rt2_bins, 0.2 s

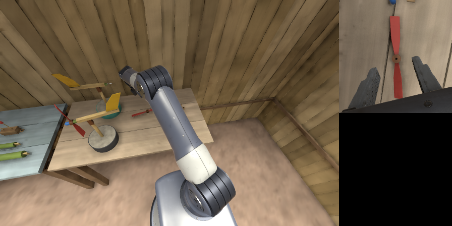R 668 171 184, 17 -29 -94, -92 -40 -4, 51. Base. Head -12 52. Camera 16 139 809, 61 -13 -78, -20 -98 0

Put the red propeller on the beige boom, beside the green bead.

0 131 130 92 131 125 137 136 128 128 128 128 128
